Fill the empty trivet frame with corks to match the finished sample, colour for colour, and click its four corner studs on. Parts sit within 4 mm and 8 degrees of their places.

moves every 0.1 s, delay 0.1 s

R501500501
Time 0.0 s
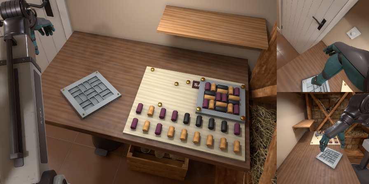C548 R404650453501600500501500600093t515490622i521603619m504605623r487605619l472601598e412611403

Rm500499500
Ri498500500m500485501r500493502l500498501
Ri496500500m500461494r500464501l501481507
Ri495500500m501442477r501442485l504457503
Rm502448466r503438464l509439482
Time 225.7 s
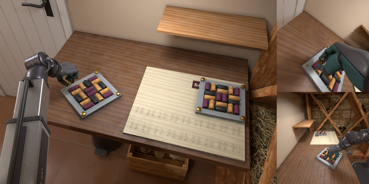C548 R425695442500600500552500585010t515534621i524560622m506559622r492529564l483531557e414648391

R489513500
R497509500
hold
hold
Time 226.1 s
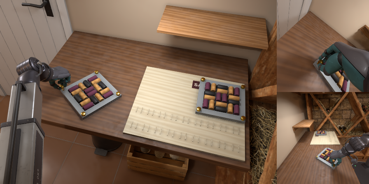C548 R415701441500600500552500586010t515534621i524560622m506559622r492529564l483531557e409652391

hold
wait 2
R503500501
hold
Rt502512495i498493498m500494498
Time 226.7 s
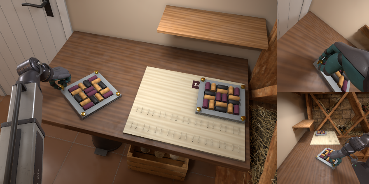C548 R415701441500600500551500586010t515534621i524560622m506559622r492529564l483531557e409652391

hold
hold
R500501501
R500502501
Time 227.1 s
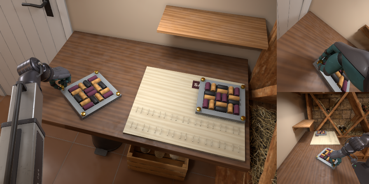C548 R416701441500600500551500586010t516535621i523560622m506559623r492529564l483531557e409652391

R500504501
R500504501
R500505501
R501505501
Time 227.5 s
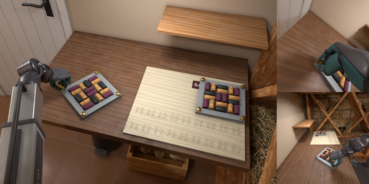C548 R415702441500600500551500586010t516535621i523560622m506559623r492529564l483531557e409653391

R501505501
R501505500
R501505500t500512496
R501505500
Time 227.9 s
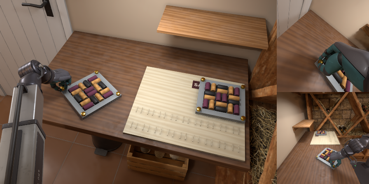C548 R415704441500600500551500586010t516535621i523561622m506559623r492529564l483531557e409655391

hold
R500501500
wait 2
Rt501506498i499496499m500497499
R500500500t500499500i500499500m500499500r500499500
Ri500501500m500501500r500499500
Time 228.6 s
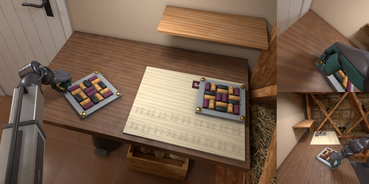C548 R415705441500600500551500586010t515535621i523561622m506559623r492529564l483531557e409656391

R500500501t500499500r500501500
Rt500499500i500502500m500501500r500501500
Rt500499500i500504500m500501500
R501500500t500495500i500505500m500505500
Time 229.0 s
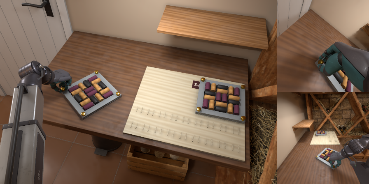C548 R415705441500600500551500586014t515533621i524562623m506561623r493529565l483531557e409656391

R501499500t500492500i500509500m500512499r499501504l499501504
R500492500t500490501i500510500m500516499r499501506l499500506
R498487498t500492501m500510500l500501510
R491490492i500503500m501503500r500500506l500500506
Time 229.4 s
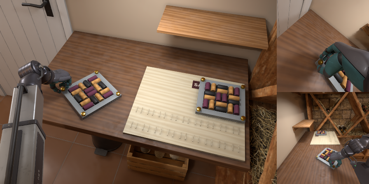C548 R415704441500600500551500586030t515526621i524571623m506572623r492529568l482531560e409655391

R484497488r500500505
R488501491r500501504l500501502
R496504497m500499500l500501502
R500505500r499501503l500501504
